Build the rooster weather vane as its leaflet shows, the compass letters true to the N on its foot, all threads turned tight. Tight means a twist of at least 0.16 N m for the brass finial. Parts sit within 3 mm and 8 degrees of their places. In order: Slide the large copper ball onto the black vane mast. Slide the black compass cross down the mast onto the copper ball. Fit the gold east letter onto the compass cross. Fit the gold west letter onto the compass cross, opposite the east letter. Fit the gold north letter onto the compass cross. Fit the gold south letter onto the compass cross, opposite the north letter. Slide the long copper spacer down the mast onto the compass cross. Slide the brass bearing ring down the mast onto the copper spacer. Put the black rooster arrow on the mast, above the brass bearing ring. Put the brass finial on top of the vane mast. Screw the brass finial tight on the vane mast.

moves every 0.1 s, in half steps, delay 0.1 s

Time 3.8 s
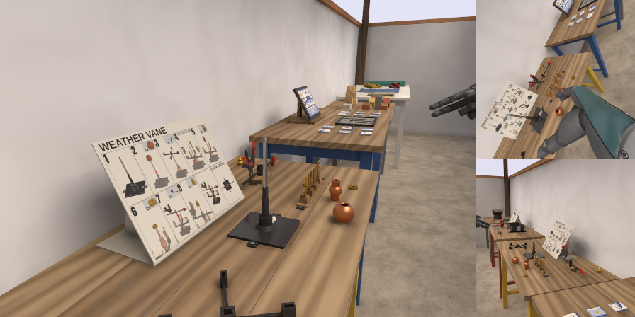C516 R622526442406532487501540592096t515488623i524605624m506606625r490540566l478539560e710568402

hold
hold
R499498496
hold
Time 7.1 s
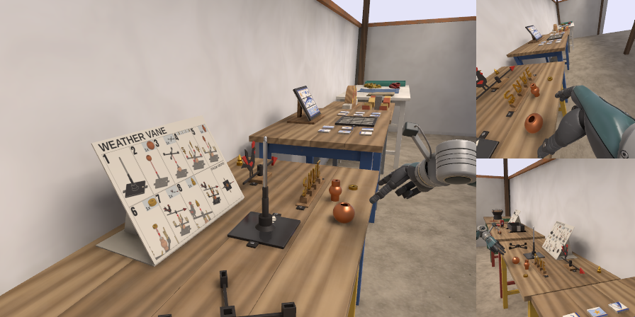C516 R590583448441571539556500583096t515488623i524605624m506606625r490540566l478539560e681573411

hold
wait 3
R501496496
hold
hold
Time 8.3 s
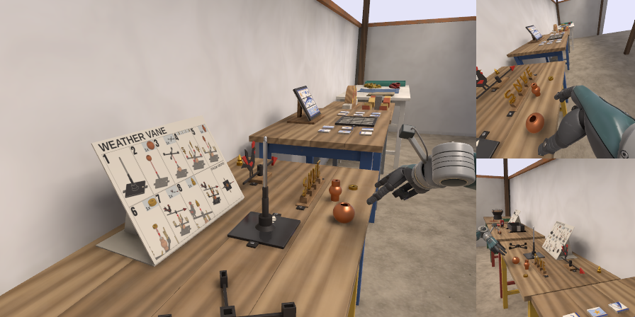C516 R588585449442571540556500583091t515493624i524598626m506601625r490540566l478539560e680574411

R463540525500502498500t500504501i500497500l501500499
R463540525t500512501i500494501m500496500r500501498l501500498
R464540523500502500500t500501500i500499500m500499500r501500500l501500500e468508497
R468538520
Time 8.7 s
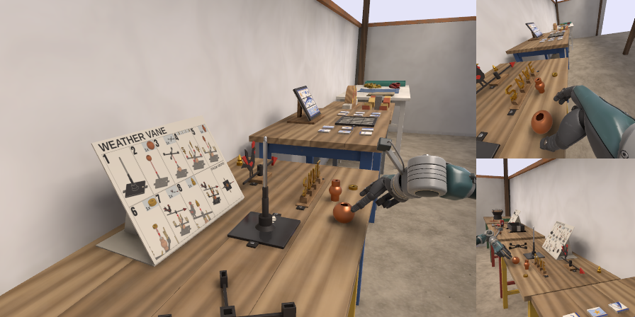C516 R581594455444572540558500582079t515501625i524594626m506595625r490540566l479539559e672577410

R475530516t500494499r500500501l500500501
R482522511
R485514508
R489512505
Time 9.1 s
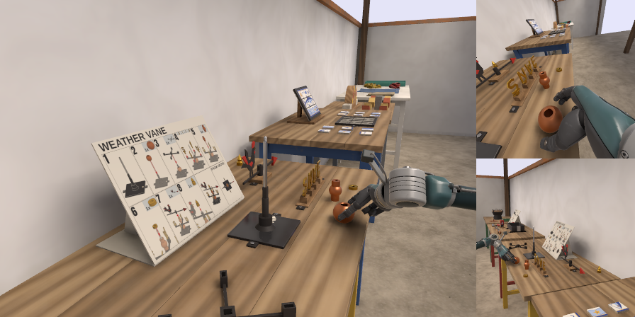C516 R575601459444572540558500581080t515499624i524595626m506595625r490540566l479539560e667579409

R494506501
hold
hold
hold
hold
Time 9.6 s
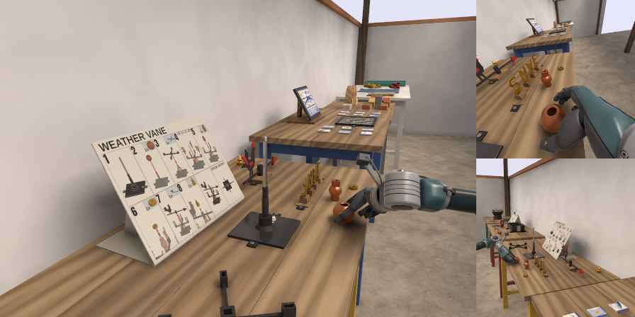C516 R574603460444572540558500581081t515499624i524595626m506595625r490540566l479539560e666579409

Rt500507500i500495500m500494500
Rt500512500i500490500m500489500
Rt500513500i500489500m500488500
Rt500512500i500489500m500488500
Rt500501500i500501500m500499500
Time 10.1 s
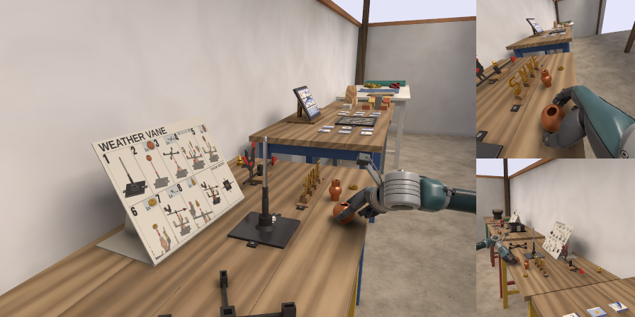C516 R574603460444572540558500581059t515510624i524584626m506584625r490540566l479539560e666579408

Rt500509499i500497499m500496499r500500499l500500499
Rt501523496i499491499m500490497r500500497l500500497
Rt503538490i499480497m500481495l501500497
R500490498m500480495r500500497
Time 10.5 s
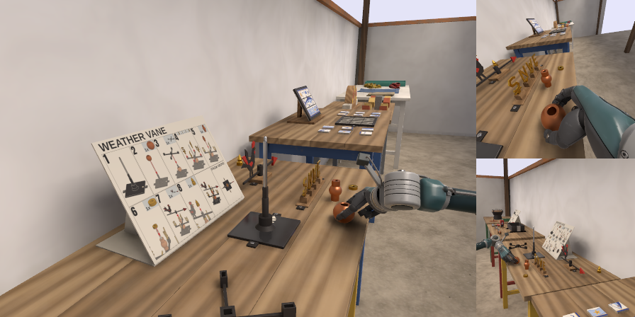C516 R574603460444572540558500581051t515516624i523581625m506582625r490540564l479539558e666579408

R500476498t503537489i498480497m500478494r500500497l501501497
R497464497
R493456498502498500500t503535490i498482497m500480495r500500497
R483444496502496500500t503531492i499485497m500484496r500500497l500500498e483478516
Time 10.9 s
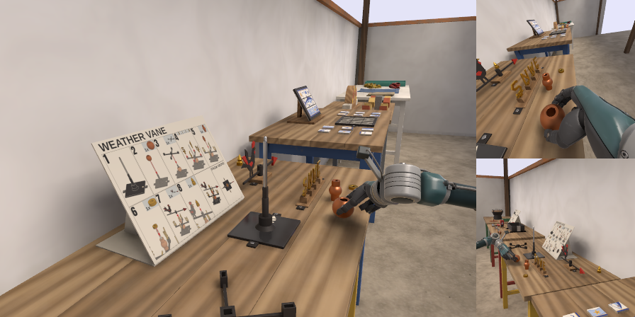C516 R573598460444572540558500581048t515516624i524579625m506580625r490540561l479540555e665578409

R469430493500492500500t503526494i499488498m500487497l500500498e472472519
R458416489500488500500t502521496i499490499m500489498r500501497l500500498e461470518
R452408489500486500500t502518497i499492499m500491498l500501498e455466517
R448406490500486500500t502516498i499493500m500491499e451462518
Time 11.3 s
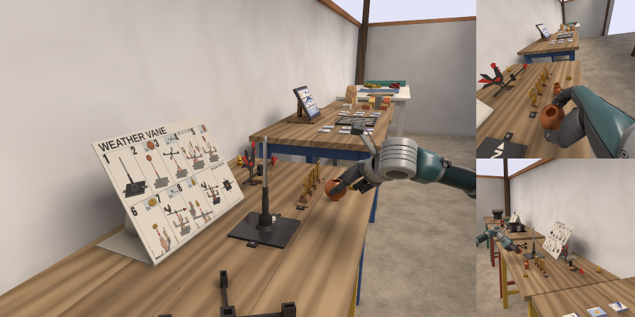C516 R565582459441572536552500585049t515516624i524580625m506580625r490541558l479540553e659573413

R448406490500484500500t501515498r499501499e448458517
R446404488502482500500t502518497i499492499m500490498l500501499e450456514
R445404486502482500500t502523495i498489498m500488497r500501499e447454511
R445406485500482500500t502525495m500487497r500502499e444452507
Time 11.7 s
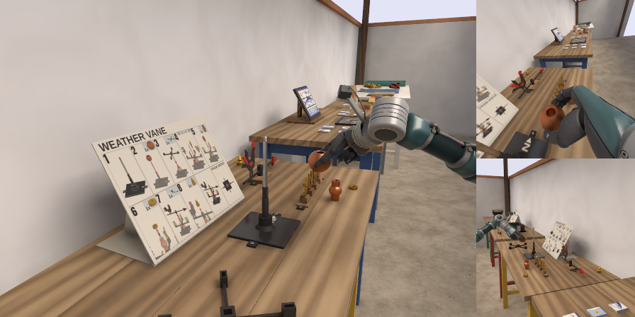C516 R553562457437572529541500591050t515515624i524580625m506580625r490542557l478541551e648564416

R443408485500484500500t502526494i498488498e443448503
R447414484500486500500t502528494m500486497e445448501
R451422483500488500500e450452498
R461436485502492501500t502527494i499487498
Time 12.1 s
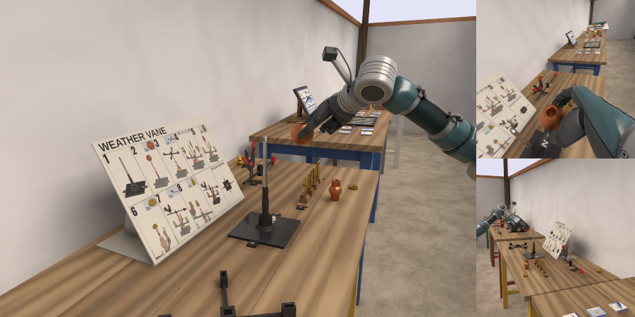C516 R541544454434572521531501595049t515515624i524580625m506580625r490543556l478542551e636553417

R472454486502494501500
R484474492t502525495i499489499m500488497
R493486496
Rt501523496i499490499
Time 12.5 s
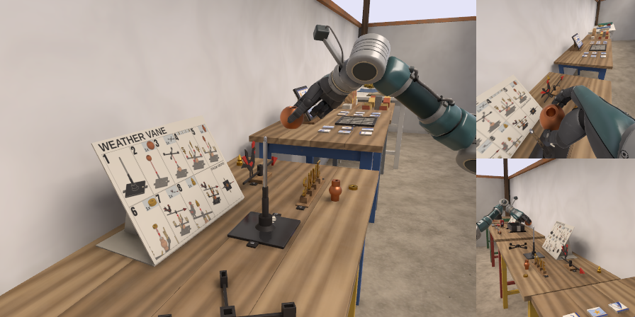C516 R535535453433572519527500596049t516515624i524580625m506579625r490543556l478542551e629546416

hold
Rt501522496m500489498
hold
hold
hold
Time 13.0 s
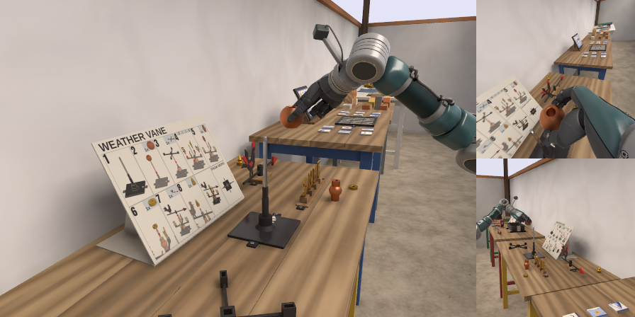C516 R535535453433572519527500596049t515515624i524580625m506580625r490543556l478542551e629546416

R488498495
R474498494498500499500
R463498492
R461498491498500499500
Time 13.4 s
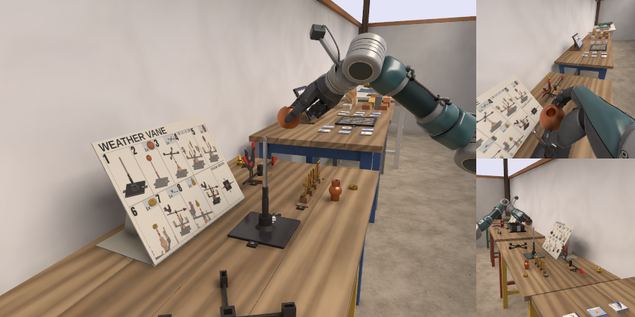C516 R533535453433572518527501596049t515515624i524580625m506580625r490543556l478542551e626545415

R461500491
R463500490498500500500
R463504492498500499500
R468508493498500499500
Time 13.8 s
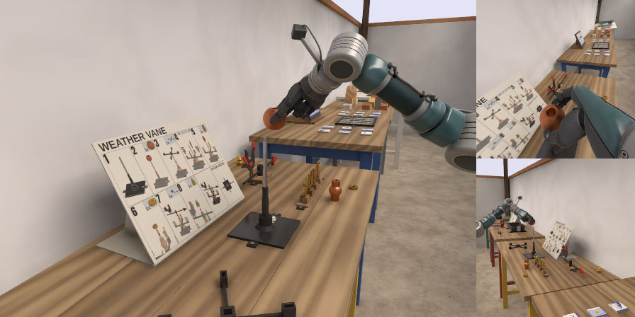C516 R524536451434573517527503596049t515515624i524580625m506580625r490543556l478542551e619542411

R480512495
R493516496
R499516496
R501514496
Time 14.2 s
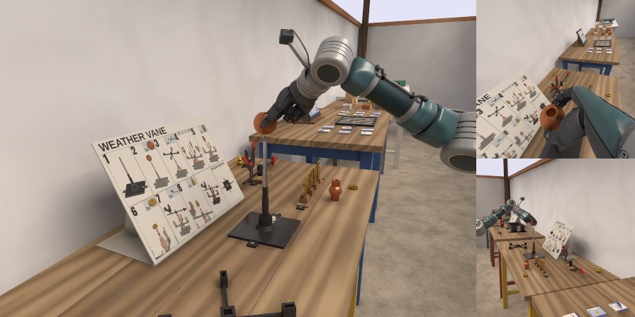C516 R519539451434574516527504596049t515515624i524580625m506580625r490543556l478542551e616542409

R501514496e505504503
R501518498
R501528498
R501544496
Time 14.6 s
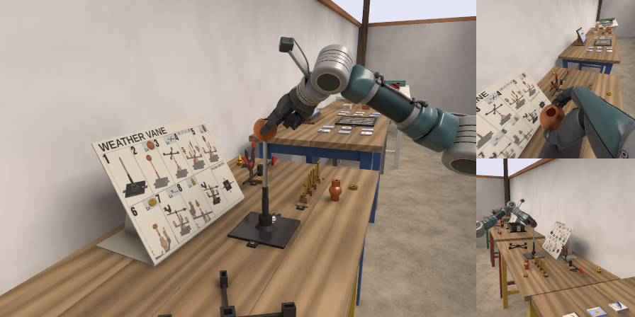C516 R519543451434574516527504596049t515515624i524580625m506580625r490543556l478542551e617544410

R499558496
R499568496
R501572496
R501574496e515536494
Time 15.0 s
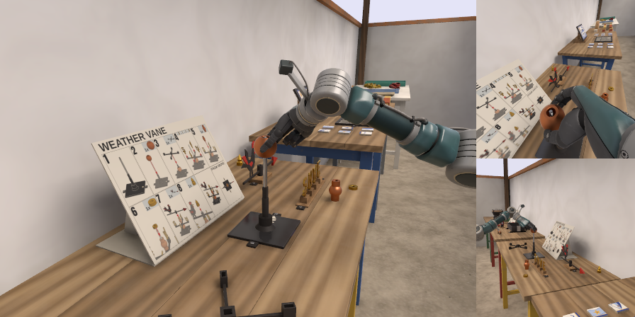C516 R519555451434574516527503596049t515515624i524580625m506580625r490543556l478542551e619551409

R501572496e515532494
R501572496e513532493
R501568496498500500500
R501560498
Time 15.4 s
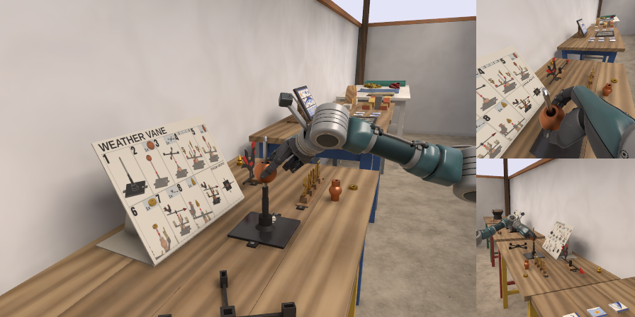C516 R519571450435574516527503596049t515515624i524580625m506580625r490543556l478542551e622559407

R501550498
R501546496
R501546496t502522495
R499546494
